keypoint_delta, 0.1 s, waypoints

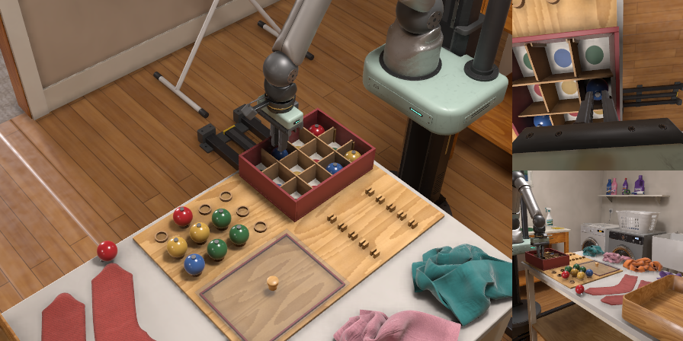R 45 1193 1256, 0 100 0, -65 0 76, 13. Base. Camera 1275, -1 72 70, 100 1 0

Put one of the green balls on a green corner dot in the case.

R487481480499500501499500501 B500501500
